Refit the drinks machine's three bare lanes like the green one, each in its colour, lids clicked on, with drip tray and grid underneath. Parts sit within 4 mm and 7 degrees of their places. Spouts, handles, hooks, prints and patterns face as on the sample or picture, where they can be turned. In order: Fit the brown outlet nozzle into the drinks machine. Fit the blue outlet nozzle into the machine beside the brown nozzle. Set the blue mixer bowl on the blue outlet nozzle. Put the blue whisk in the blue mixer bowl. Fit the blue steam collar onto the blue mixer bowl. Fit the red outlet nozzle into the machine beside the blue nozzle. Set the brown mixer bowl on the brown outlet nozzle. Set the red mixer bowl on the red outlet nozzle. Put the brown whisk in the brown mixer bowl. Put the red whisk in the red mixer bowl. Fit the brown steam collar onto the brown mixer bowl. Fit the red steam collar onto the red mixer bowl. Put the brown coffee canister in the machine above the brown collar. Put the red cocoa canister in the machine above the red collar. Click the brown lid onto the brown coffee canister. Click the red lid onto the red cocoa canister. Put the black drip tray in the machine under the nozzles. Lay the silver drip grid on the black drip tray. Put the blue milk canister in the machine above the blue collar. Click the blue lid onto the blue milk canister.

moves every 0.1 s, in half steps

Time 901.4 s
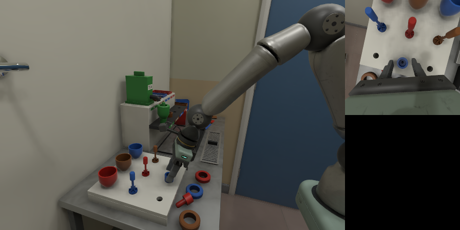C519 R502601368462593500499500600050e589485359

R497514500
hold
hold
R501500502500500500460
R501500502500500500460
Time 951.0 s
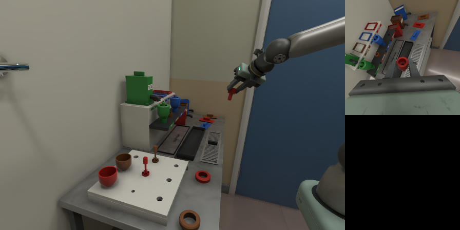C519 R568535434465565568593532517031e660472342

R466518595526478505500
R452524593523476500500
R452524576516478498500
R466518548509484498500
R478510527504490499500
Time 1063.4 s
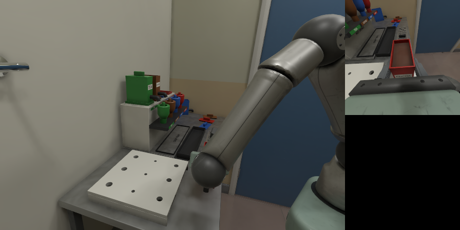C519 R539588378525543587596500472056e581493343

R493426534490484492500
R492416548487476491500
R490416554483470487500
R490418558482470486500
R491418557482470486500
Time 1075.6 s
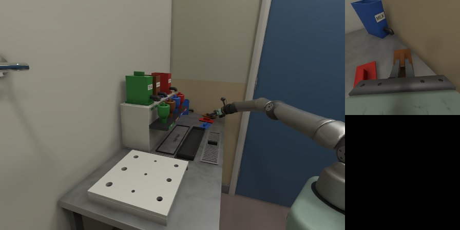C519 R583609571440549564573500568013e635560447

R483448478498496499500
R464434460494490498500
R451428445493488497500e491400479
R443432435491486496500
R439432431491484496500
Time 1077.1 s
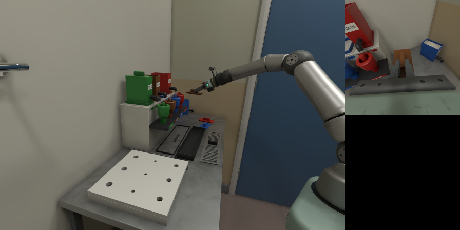C519 R540551525424548543553507585013e630503423

R445420442509496510500
R443420442508498512500
R443420442508498512500
R441424441507496509500
R438426438508494507500
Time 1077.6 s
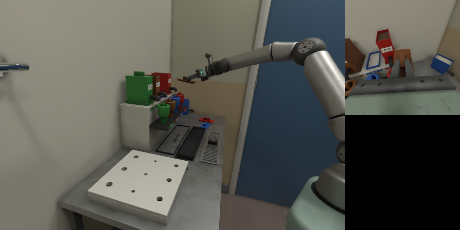C519 R526532510419538545550505586013e629493413

R432434437508494507500
R430442437506494507500
R425450434505494504500
R419460432504492501500
R414472433503490499500
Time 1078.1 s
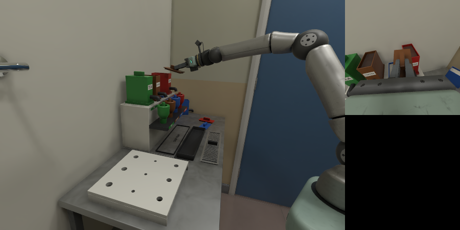C519 R504515490414531541544502590013e621489405

R412484434501490498500
R410494433500488496500
R409506435500488494500
R413514441498488493500
R422518446499488491500
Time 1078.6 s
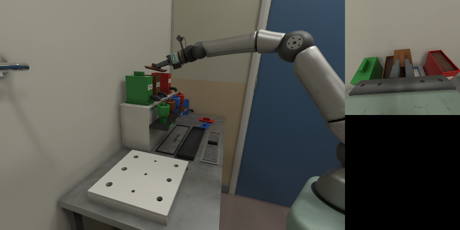C519 R482514474412534533535500594013e604492399

R442516462498492493500
R464510477499496497500
R487504491498498499500
hold
hold
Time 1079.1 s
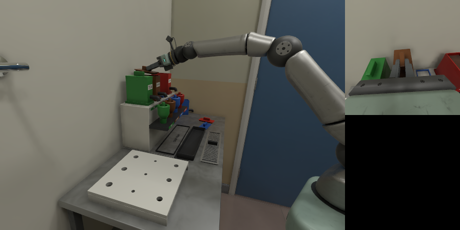C519 R471517467412539527530501595013e597495398

hold
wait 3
R503500499502500501500
R505500498501502503500
R505500498500502504500
R503502497500502504500
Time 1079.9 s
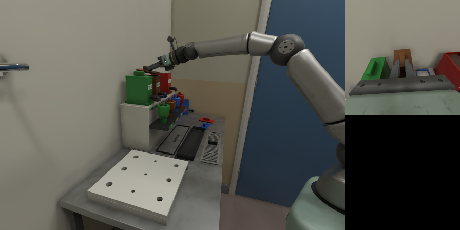C519 R472517466412537528531500595013e598494398

R504506500
R503508499
R500510500
R500510500
R504508500499500497500
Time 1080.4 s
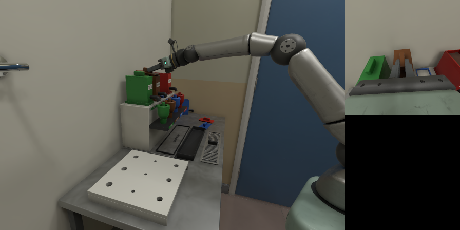C519 R473519466411536529531501595013e600494399

R507506498498500495500
R503506499497500490500
R500506500496500488500e475504482
R498506499498500489500
R498506499498500493500
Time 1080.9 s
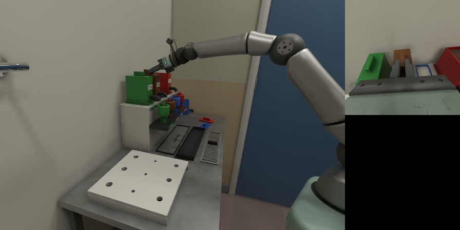C519 R473521466415544528531500595013e596494396

R499512502
R499522502
R499536502
R499550502
R499562502
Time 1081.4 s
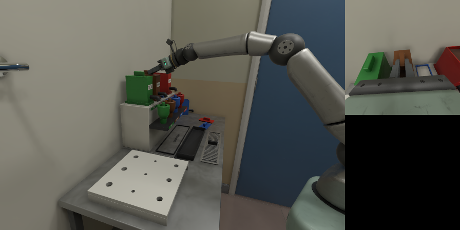C519 R473521466414543529532500595013e596494396

R499568502497500492500
R499570502
R499568502
R499560502
R499546502
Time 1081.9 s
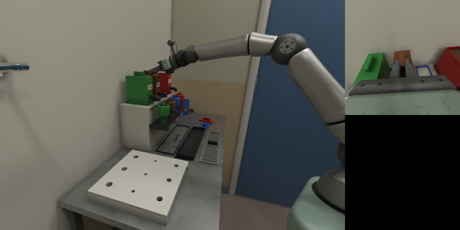C519 R473521466413540529532500595013e597494397

R499526502
R499506502
R499492502
R502482501
R503482499
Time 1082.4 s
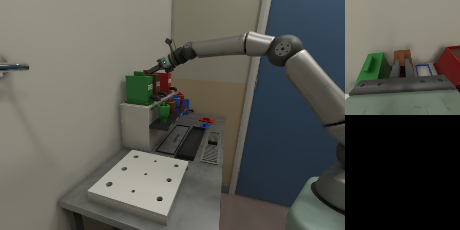C519 R473521466416546528532501595013e595495395

hold
hold
hold
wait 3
R501502498
R500506500
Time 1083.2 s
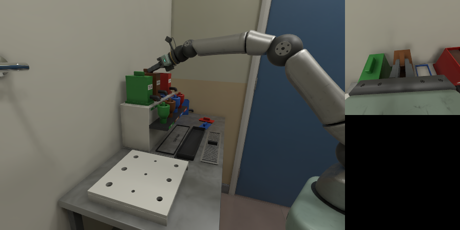C519 R473519466416546528532501595013e595495395

R502508501
R502506501
R503502499
R503500499500500500514
hold
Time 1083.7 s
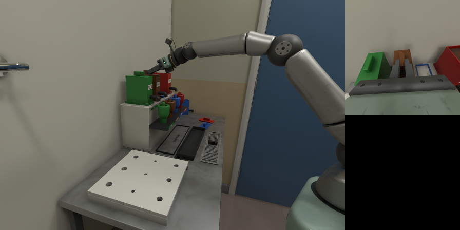C519 R473521466416546528532501595021e595495395

hold
hold
hold
hold
R507490498
R517478496
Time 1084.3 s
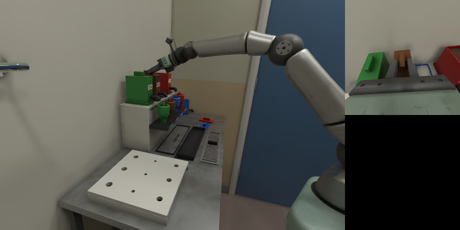C519 R474520466416546528532501595027e596494395

R535464492498500499500
R549464495495500496500
R567484511489500489500
R579516528483500483500
R587536542480500479500
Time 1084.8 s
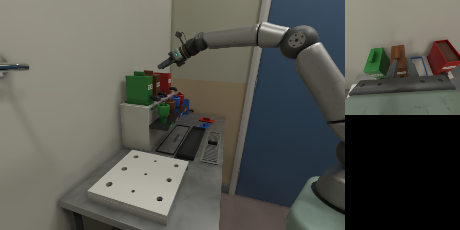C519 R489516468419554524532506595027e604488393

R588544545481502482511
R584550549487502489500
R579554550
R574560552499502502500
R570562553504502506500
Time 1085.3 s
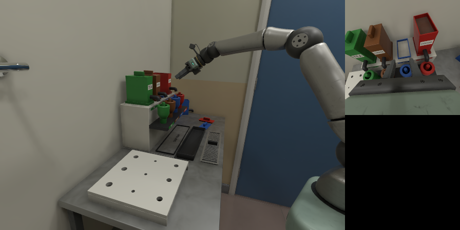C519 R509528480425563520534512593038e613488400

R568562552506502507500
R570564553505502508500e539506528
R570564553505502508500
R567564554505502508500
R566564556505502508500
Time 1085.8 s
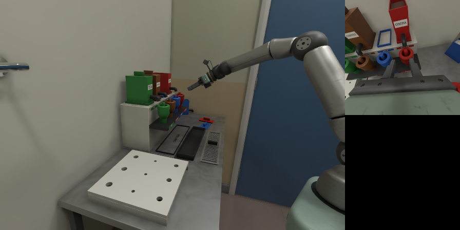C519 R528545494421556524535510593038e624490408

R566564556506502507500
R565564555506500507500
R564564557507500509500
R563564559507500509500
R561564558505498508500
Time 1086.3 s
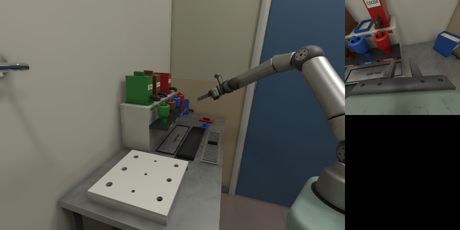C519 R546563510417548528535507593038e637501422

R559566559505498508500
R558568561506498507500
R556566560508496507500
R556568560507496509500
R555568562505496508500
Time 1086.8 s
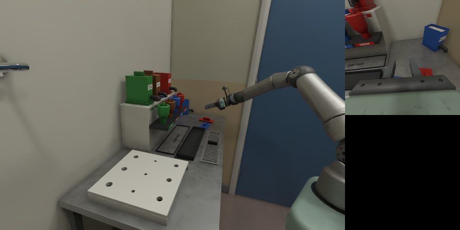C519 R562581526413540528532504595038e646521436

R551566562506496507500
R545564560508496507500
R541558554506496507500
R530542539504498506500
R519526524503498503500
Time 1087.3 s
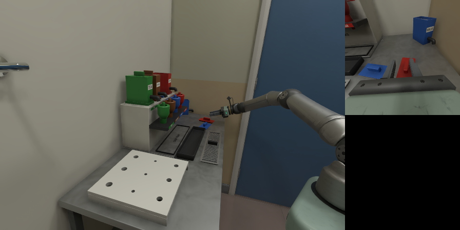C519 R576599543409532526528500596038e648547445

R508512512
hold
hold
hold
hold
hold
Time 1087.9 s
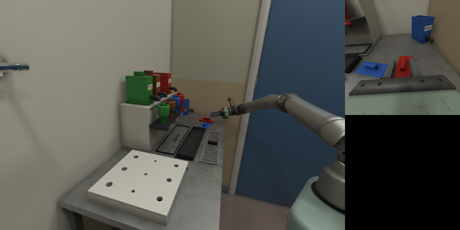C519 R577601544409531526527500596038e647551446

hold
R493506502
R485516505500502500500
R476528508
R471534508
R476532506
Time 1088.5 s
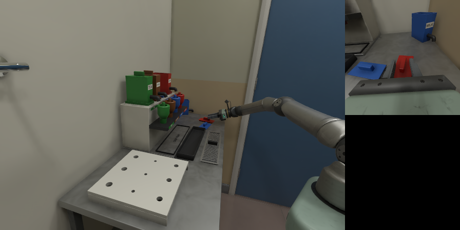C519 R572606546409531526528500596038e643557447

R483524504
hold
R497504501
hold
R500502500500500500462
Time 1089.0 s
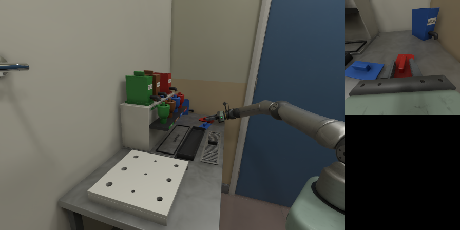C519 R570609546409531527528500596038e641561447

hold
hold
hold
hold
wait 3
R500490500
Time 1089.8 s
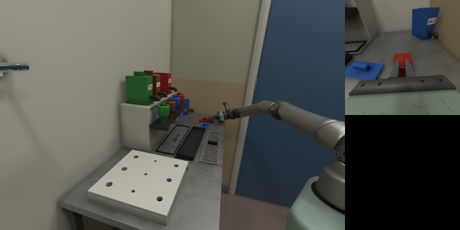C519 R570609546409531527528500596013e641561447

R500478500
R500458500
R500442500
R500436500
R500440500
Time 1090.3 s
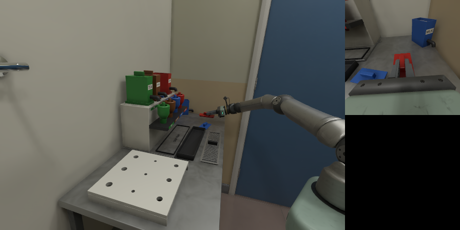C519 R570599546409531527528500596013e642552446

R500454500
R502470501
R500488500
R500496500
hold
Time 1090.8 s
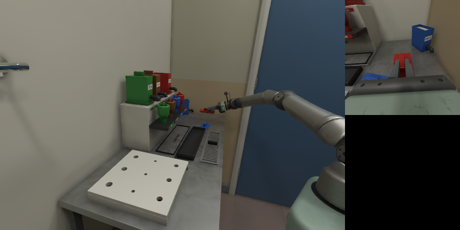C519 R570590546409531526528500596013e642547446

hold
hold
R500490500e494488500
R500474500e494472500
R500460500e498460499
R500462500e500460500
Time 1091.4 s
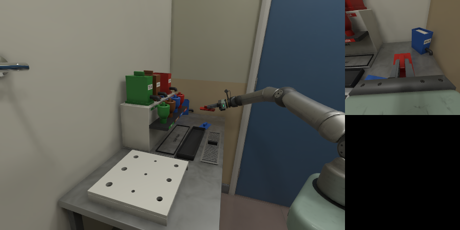C519 R570585546409531527528500596013e641542446

R500472500e500470500
R498488499
hold
R500500500
hold
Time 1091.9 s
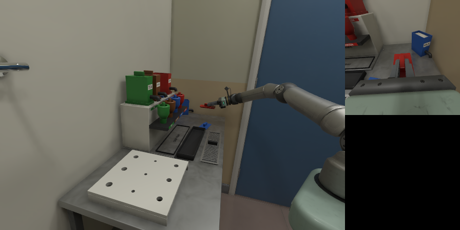C519 R570582546409531527528500596013e641538446

hold
R493490497
R481478493
R463458486499498502500
R448444478
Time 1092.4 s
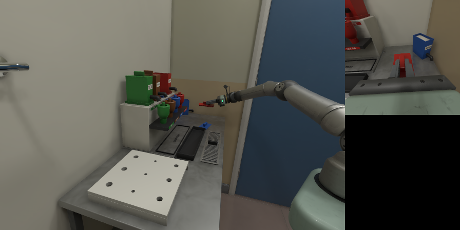C519 R567578545409531526528500596013e640534445

R439430474498496499500
R434424472498496499500
R431424473499496502500
R431424473
R433424474501500503500
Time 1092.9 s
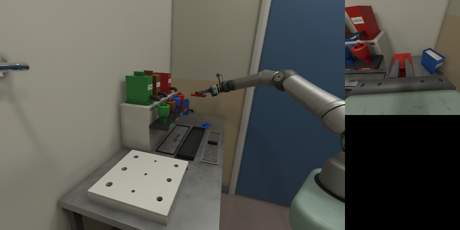C519 R548557538408530523525501597013e632522440

R431422473501500503500
R433422474500500504500
R430424475502502505500
R432424476504504506500
R433424474504506506500
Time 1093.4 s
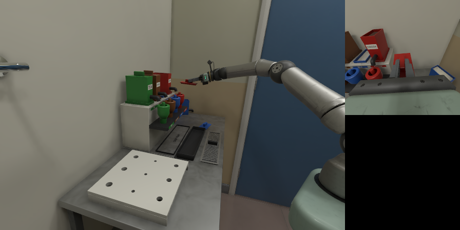C519 R529535530407526525526500597013e623513435

R431424473504506506500
R427426472505506504500
R423436471505506504500
R419446466504506506500
R414462462
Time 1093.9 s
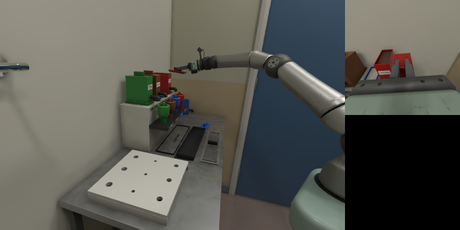C519 R508517522407521531531498595013e612508428

R410476461499502502500
R412494462497500501500
R420506463
R444510474497498501500
R468508483
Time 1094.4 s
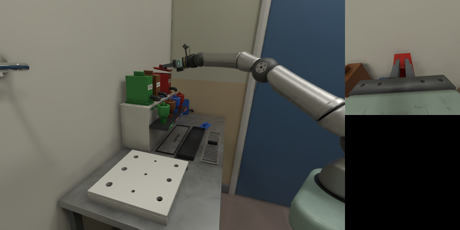C519 R487515512407520531531500595013e597513424

R486506492
hold
hold
hold
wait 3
R502504501501500498500
